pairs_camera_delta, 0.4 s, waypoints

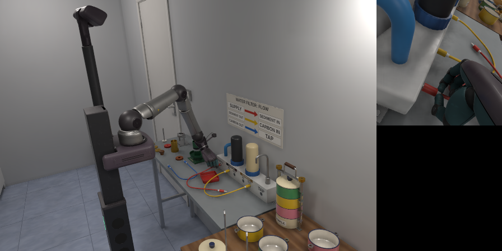R 174 268 1850, 29 88 38, 38 26 -89, 0, tips 17 38 106, 19 54 108, 6 46 62, -10 43 56, -22 42 51. Base. Camera 1701, -9 -94 -32

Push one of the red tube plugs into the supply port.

position x=+16 y=-8 z=+7 rotation rx=+0.2 ry=-0.1 rz=-0.3 grip=+1 thumb thumb_x=+4 thumb_y=+26 thumb_z=-20 index index_x=+6 index_y=-25 index_z=-22 middle middle_x=+0 middle_y=+0 middle_z=-1 ring ring_x=+0 ring_y=-1 ring_z=+0 little little_x=+1 little_y=+1 little_z=-1 | base forward=+0 left=+0 turn_left=+0.0
